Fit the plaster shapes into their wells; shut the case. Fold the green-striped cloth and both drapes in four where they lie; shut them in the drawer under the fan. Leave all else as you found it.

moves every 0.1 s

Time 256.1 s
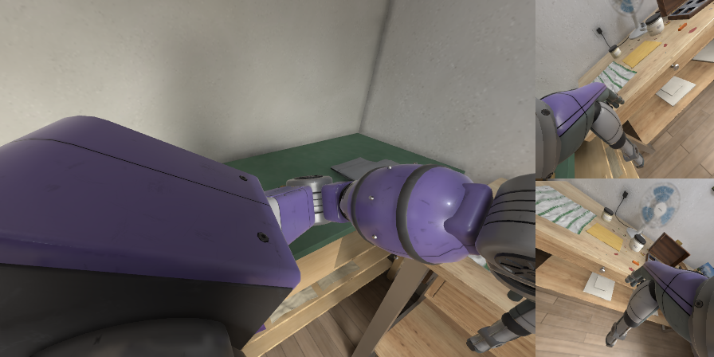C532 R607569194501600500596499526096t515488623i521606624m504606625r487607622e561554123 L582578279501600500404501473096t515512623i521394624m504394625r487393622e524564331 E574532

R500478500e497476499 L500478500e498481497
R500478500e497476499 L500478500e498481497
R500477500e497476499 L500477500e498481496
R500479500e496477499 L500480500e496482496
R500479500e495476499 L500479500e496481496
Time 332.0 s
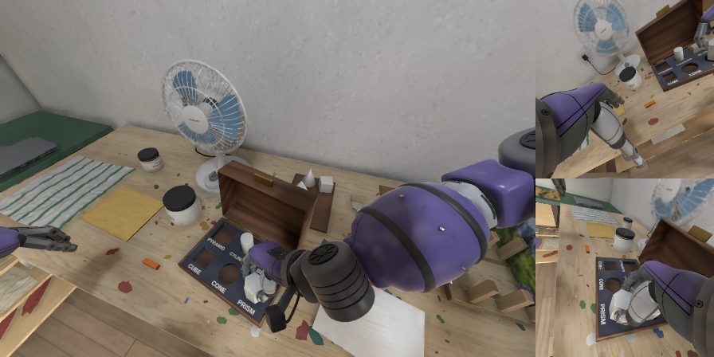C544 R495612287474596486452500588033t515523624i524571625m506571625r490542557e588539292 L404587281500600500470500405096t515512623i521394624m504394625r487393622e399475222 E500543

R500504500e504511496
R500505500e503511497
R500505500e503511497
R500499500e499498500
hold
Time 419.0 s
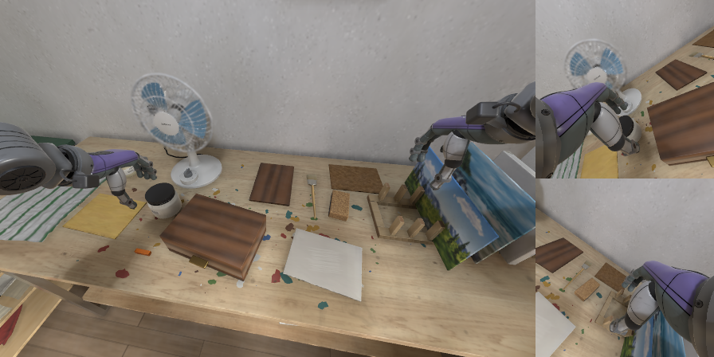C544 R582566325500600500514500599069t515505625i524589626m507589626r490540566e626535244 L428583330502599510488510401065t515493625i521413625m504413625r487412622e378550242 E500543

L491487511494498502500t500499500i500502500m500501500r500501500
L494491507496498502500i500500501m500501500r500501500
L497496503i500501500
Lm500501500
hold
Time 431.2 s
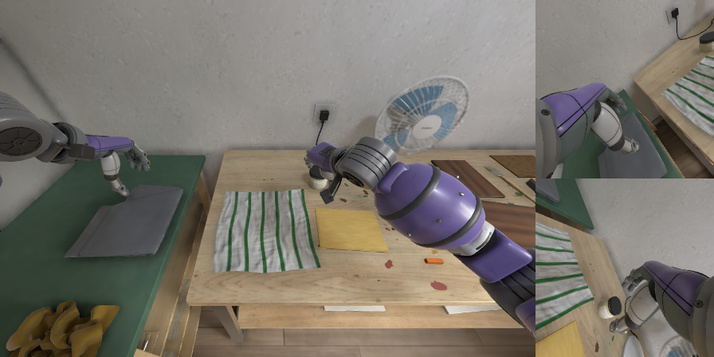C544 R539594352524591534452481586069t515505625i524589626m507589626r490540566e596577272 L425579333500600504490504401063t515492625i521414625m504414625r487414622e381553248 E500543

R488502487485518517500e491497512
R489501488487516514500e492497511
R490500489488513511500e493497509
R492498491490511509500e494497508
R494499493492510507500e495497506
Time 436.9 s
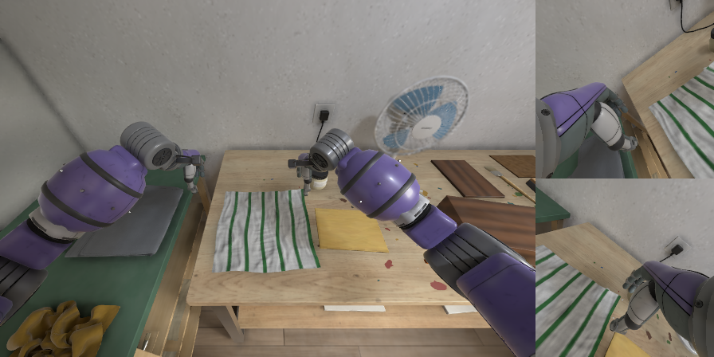C544 R530612363500600500494500600065t515507625i521587626m504586625r488587622e581578283 L451603355500600501499501400051t515486624i521420626m504420625r488420622e406575273 E500543

R499514515500501500500t500503500i500496500m500495500r500495500 L521519518500498500500t500495500
R499514515500501500500t500506500i500494500m500495500r500495500 L521519518500498500500t500490499i500506499m500504499r500502500
R500516513t500503500m500495500r500495500 L520520518500498500500t500499500i500501500m500501500
R500517512t500503500i500496500m500495500r500495500 L520521518500498500500t500495500i500504500m500503500r500502500
R500517510t500503500i500496500r500496500 L518522516500498500500t499505500i500498500m500500501
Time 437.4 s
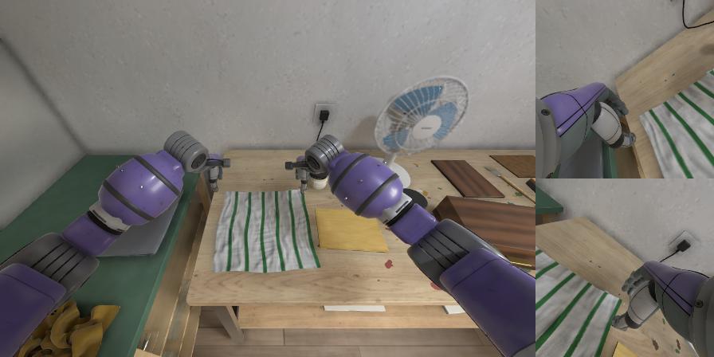C544 R530620371500600499496501600052t515513625i521580626m504578626r488580622e575578285 L462614365500600500503500400040t515479624i521425625m504423625r488422622e419579280 E500543

R500518509t500504500 L515524513i500499500
R500519506t499504500 L511527511
R499520505t500506499i500496499m500498499 L509529509
R500518504t500501500i500499500m499500500 L507527507
R500515503 L505523506
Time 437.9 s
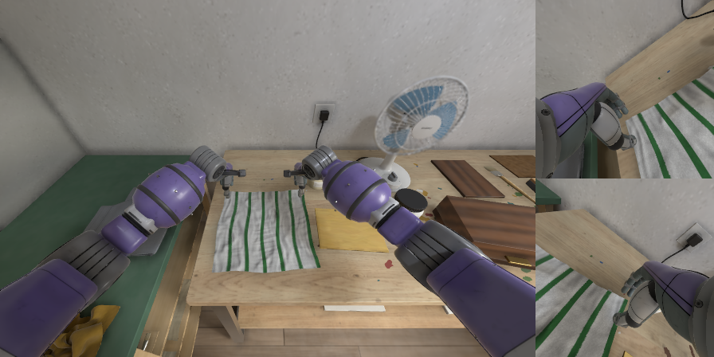C544 R530630374500600500496500600042t515519624i521575625m504576625r488577622e571580285 L468628371500600499504499400044t515483624i521424625m504423626r488423622e429582282 E500543

R500511502t500499500m500501500 L503518504
R500509501500501500500 L503513502
L501507501
hold
R500500501
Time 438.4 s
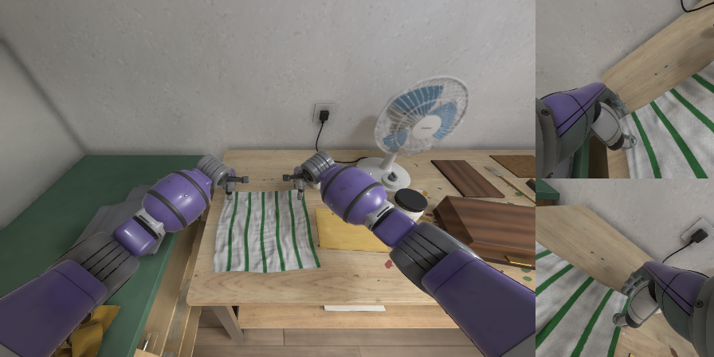C544 R530634375500600500496500600044t515518624i521576626m504577625r488577622e569580285 L469634372500600500504500400044t515483624i521424625m504423626r488423622e432583282 E500543

hold
hold
hold
R500501499 L500501500
R500502499 L500503500
R500504499 L500504499
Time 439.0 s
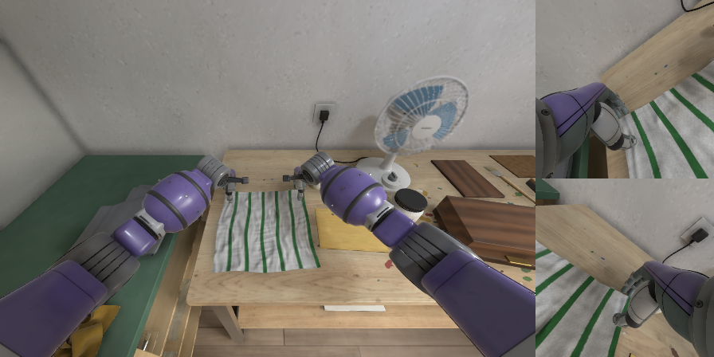C544 R530634375500600500496500600044t515518624i521576626m504577625r488577622e569581285 L469635372500600500504500400044t515483624i521424625m504423626r488423622e432583282 E500543

R500504499 L501503499
R500504499 L500503499
R500503499 L500504499
R500503500 L500504499
R500503500 L500504500
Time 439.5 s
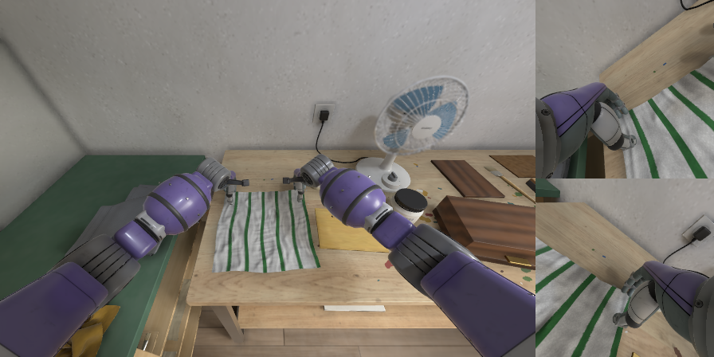C544 R530636374500600500496500600044t515518624i521576626m504577625r488577622e568581285 L469636371500600500504500400044t515483624i521424625m504423626r488423622e432584282 E500543

R500504500 L500504500
R500504500 L500504500
R500504500 L500503500
R500503500 L500503500
R500504500 L500503500
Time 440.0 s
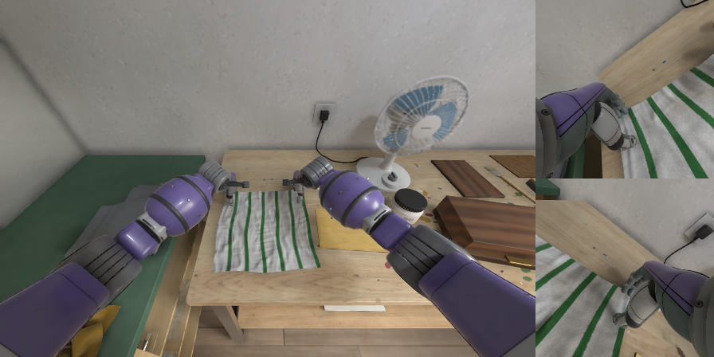C544 R530638374500600500496500600044t515518624i521576626m504577625r488577622e568582285 L469638371500600500504500400044t515483624i521424625m504423626r488423622e433585282 E500543

R500504500 L500504500
R500504500 L500504500
R500504499t500502500i501498500m500498500r500498500 L500504499t500498501i500502500m500502500r500502500
Rt500505499i500496499m500499500r500494500 L500505499t501495500i500503500m500502500r500506500
R500504498t501514498i500492499m500497500r500494500 L500505498t500498500i500502500r500502500
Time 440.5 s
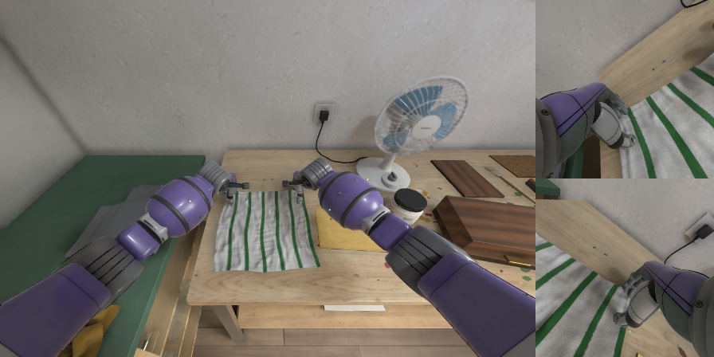C543 R530639375500600500496500600040t515520624i521574625m504575625r488574622e567582285 L469639372500600501504501400041t515481624i521425625m504425625r488426622e433585282 E500543

R501505497t502524494i500486497m500494499r500495500 L500505497t501494499i500503500m500502500r500505500
R501504497t503530491i500482496m500491498r500497500 L499504496t502482497i500510499m500505499
R501504497t502523492i500484496m500491498r500496500 L499504496t503471492i500516496m500509498r500504500
R501503497t501512496m500493499r500494500 L499504496t503471490i499519495m500510497r500503500
R501502497t499502501i500494499m500496501r500493500 L499503497t502480492i499515496m500510498r500505500
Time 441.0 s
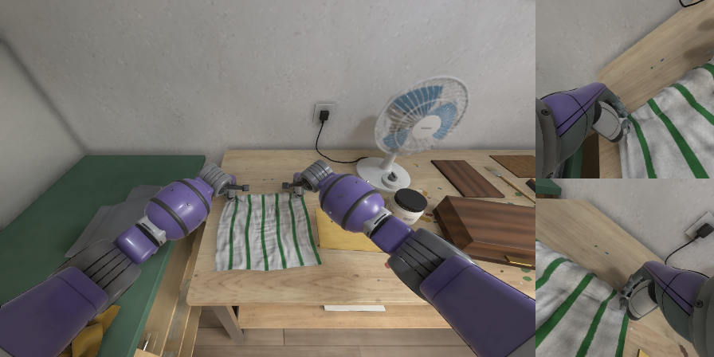C543 R530640373500600500496500600000t518547618i521560623m504564622r488566622e568583284 L469640370500600500504500400001t517454617i521440622m504435622r488431622e432586280 E500543

R501502497500500500500t499498502i500496500m500498501 L500502497t500492497r500506500
R501503497t499495503i500497501r500496500 L500502497t500495499i500507499r500506500
R501504497t499495502m500500501r500496500 L499503497m500503501r500505500
R501504496t499494503i500499501r500496500 L499503497t500497500i500507499r500504500
R501504496t499497502i500499500m500499501 L500504497r500504500
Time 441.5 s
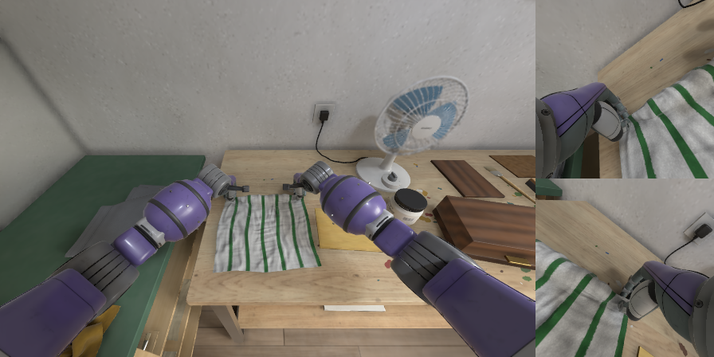C543 R530639372500600501496499600005t516540621i521558624m504562624r488559622e569583283 L469639369500600501503501400000t517454619i521441624m504441623r488439622e432586280 E500543

R501504496t500501501i500498500r500498500 L500505497t500498500m500502500r500503500
R501505496t500506498i500496499m500497500r500498500 L499505496t500495499i500508498m500503500r500503500
R501504496t501513495i500492497m500496499 L499505496t500494498i500509497
R501504496t502514494i499491497m500495499r500498500 L499505496t500490496i500512496m500504499r500502500
R501504497t502520490i499487495m500494498 L499504496t501485493i499515495m500505498r500502500
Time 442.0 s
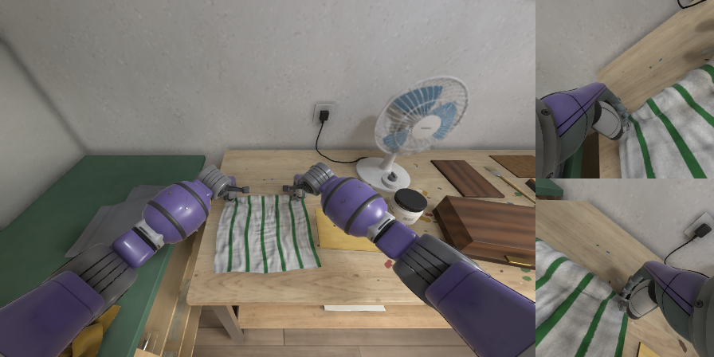C543 R530639371499600501496499600000t516542622i521556624m504558623r488557622e570584282 L470639368500600501504501400000t517454620i521441624m504444623r488443622e431587279 E500543

R501504497t502521490 L499504496
R502504496t503522489i499485494m500495498r500499500 L499504496t501483492i499517494m500504499r500502500
Rm500495498r500499500 L499505496m501504499
R501504497t503522489i500484494m500494498r500498500 Lt502482491i500518493r500502500
L499504498i500519493m501505498
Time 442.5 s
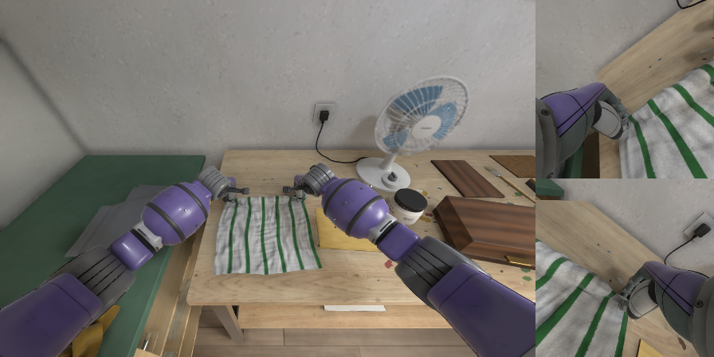C543 R530639370500600501496499600000t516543622i521557624m504557623r488555622e571585281 L469639367500600501504501400000t517453620i521441625m505446623r488446622e430587278 E500543

Rt503523489i500483494 Lt502481491m500505498r500502500
Rm501494498r500499500 L500505498t501481490
Rt502524488i498483493 Lt501480490m500504499
Rt503525488m500494498r500498500 Li496519492m500504498r500501500
Ri500482493 L501504499
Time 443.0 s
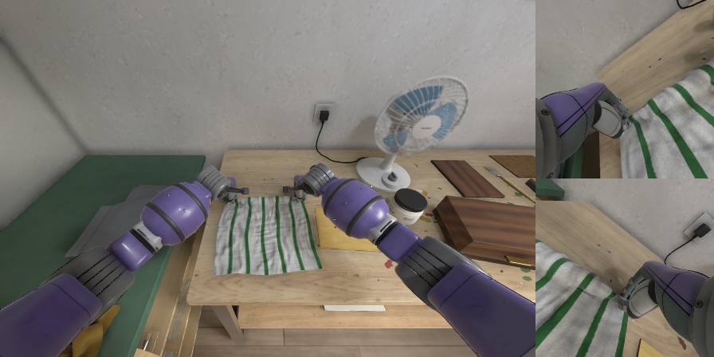C543 R530639370499600501496499600000t515542622i519556625m504556624r488553622e571585281 L470639367500600501504501400000t517453621i521441625m504448622r488448622e430587278 E500543

Rm500494498 Lt501480489r500501500
Rm501493497 Li501520492
Rt503526487r500499500
Ri499482492 L498505499
Rm500493497
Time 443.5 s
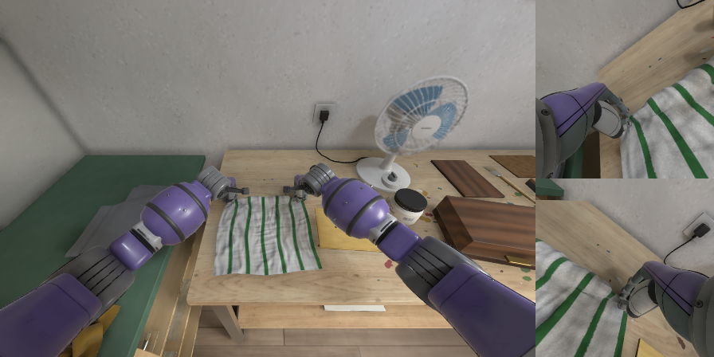C543 R530639370500600501496499600000t516542623i521556625m504555624r488551622e571585281 L469639367500600501504501400000t519453621i525442625m504449622r488448622e430587278 E500543

hold
Lm500503499
R500504499 L500504499
R500501498i498481492 L500501498
R500497496 L500496496500499500500t500480489
R500491494500500500500 L500491494501499500500r500501500
R501486493501499500500t503527486m501493497r500499500 L500486493
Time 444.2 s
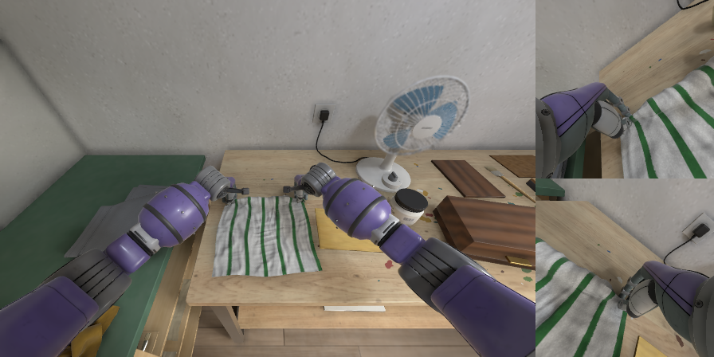C544 R530637368500600501496499600000t516542623i522555625m504554624r488551622e573585280 L469637365500600501505501400000t519453621i525442625m504450622r488449622e429587277 E500543

R501486492502499500500 L500486492502500500500
R500487491502500500500 L500487491502500500500
R500488490502500500500 L500488489502500500500
R500488489502500500500 L499488489503500501500
R500490487503500500500 L500489488503500500500
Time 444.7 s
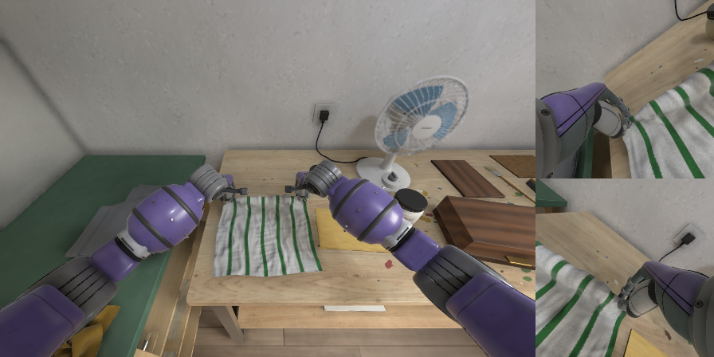C544 R530630363500600505496495600000t517542623i522555626m504554624r488550622e578585277 L469630360500600506504506400000t519453621i525442625m504450622r488449622e424588273 E500543

R500490487503500500500 L501489488503500500500
R500491487503500500500 L500491487503500500500
R500491487503500500500 L500491486503500500500
R500492486503500500500 L500492485502500500500
R500493485503500500500 L501493485503500500500
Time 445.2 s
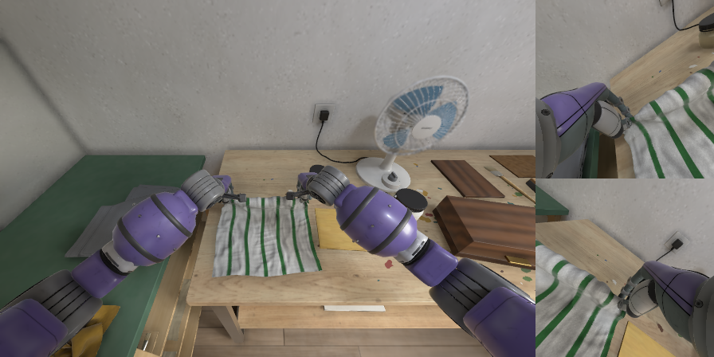C544 R530624357500599511496489599000t517542623i522555626m504554624r488550622e583587272 L470624354500599512505512401000t519453621i525442625m504450622r488449622e419589268 E500543

R500494485503500500500 L500495485503500501500
R501495484503500500500 L500495484503500501500
R500495484503500500500 L500495484503500500500i495519492
R500496484503500500500 L500496484503500500500e490501490
R500497485503500500500 L500497486503500500500
